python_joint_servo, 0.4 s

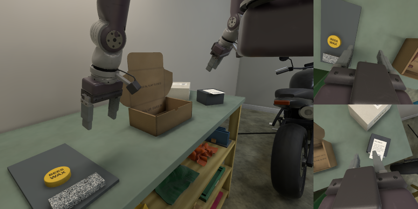R joints 17 9 48 126 6 -37 -17, 364 -298 221, 52 -23 -83, -16 -97 17, 40. L joints 19 18 75 68 61 4 -72, 439 303 116, 30 4 -95, 12 -99 -1, 75. Torso joints 901. Base. Camera 38 517 285, 62 -72 -30, -76 -65 -2
right.servo_j([0.303, 0.155, 0.841, 2.200, 0.102, -0.653, -0.293])
right.gripper.move(0.040)
left.servo_j([0.325, 0.307, 1.310, 1.187, 1.057, 0.065, -1.255])
left.gripper.move(0.075)
torso.move(0.901)
base.move(0.000, 0.000, 0.000)

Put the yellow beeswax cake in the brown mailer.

right.servo_j([0.301, 0.141, 0.854, 2.193, 0.106, -0.646, -0.295])
left.servo_j([0.597, 0.467, 1.165, 1.145, 1.255, 0.087, -1.506])
